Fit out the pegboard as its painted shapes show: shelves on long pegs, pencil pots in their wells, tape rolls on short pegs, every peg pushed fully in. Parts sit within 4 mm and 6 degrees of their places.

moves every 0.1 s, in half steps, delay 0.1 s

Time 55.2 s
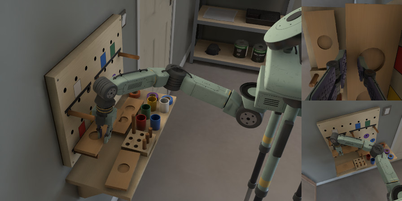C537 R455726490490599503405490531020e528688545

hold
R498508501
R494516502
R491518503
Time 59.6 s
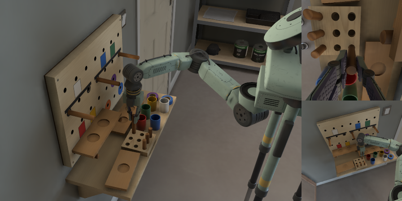C537 R484742539500600500405500531017e559692588

R500484500
R500468500
R500448500
R501434497501502502500
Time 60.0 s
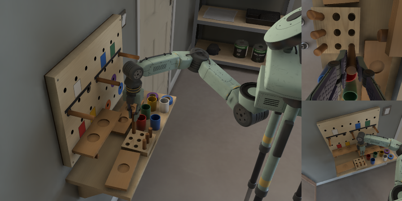C537 R484737539500600500405500531017e559691588

R512426485502510510500e515454494
R521424469506520521500
R524414451510530543500
R521402437512536562500e541454506
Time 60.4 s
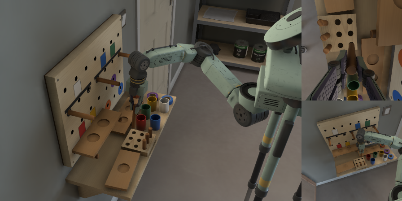C537 R486722535489599504409488540017e562682587

R512406434510534573500e522476502
R497420439506532574500e500490496
R482432445503530578500e487492488
R476440447500526581500e472502482
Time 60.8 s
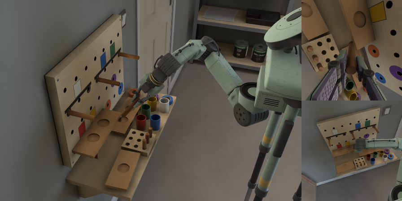C537 R488703522443580518440444557017e567675587

R470450453497522580500e469500479
R464458460495518580500e469492473
R458464466494514581500e456514473
R457468471493508579500e448532474
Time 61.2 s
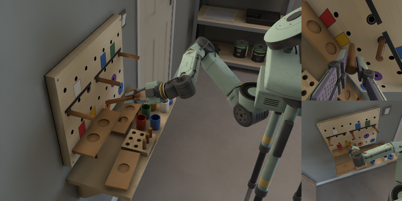C537 R481693512412538529488424564017e561674582

R459476477494504564500
R465480485497502544500
R478488493498502524500
hold
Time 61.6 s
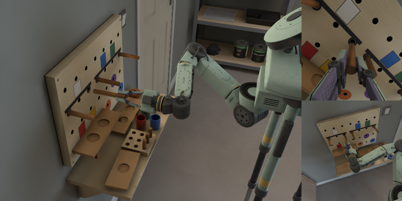C537 R474688508405501531521429567017e552678577

R498500501
hold
hold
hold
R489500504
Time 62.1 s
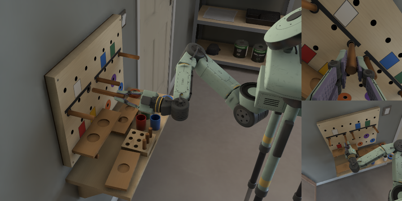C537 R473688508405500531522429567017e551679577

R477500508499498498500
R474500510
R476500509
R476500509e503500501
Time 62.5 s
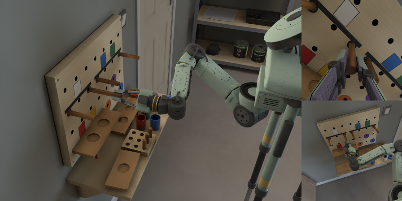C537 R469688509405501530521429567017e552680577

R472500510e503498501
R469500509
R469500509
R475500507
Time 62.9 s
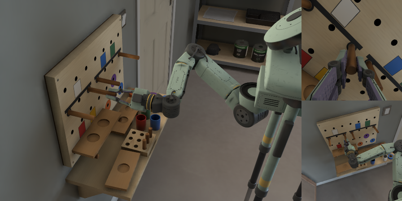C537 R464688511405501530521429567017e552680578

R481500507
R491500503
hold
hold
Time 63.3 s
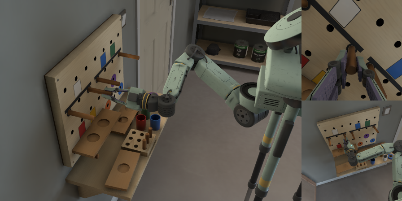C537 R460688512405501530521429567017e551681578

R496500501
R498500501500500500514
hold
hold
hold
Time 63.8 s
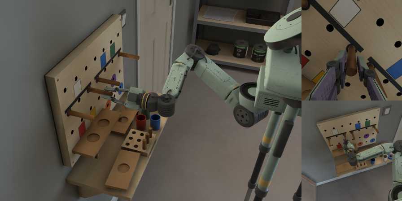C537 R460688512405501530521429568020e551681578

R504500499
R518500496
R533500490e504490500
R548500485e506486498
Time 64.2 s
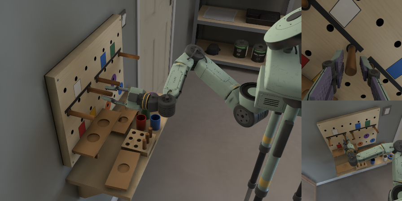C537 R460688512405501530521429567031e551681578

R553504481500500500512e500490496
R545522471489500493500e483510489
R530546459477500485522e464528477
R521580441468502478500e442548457
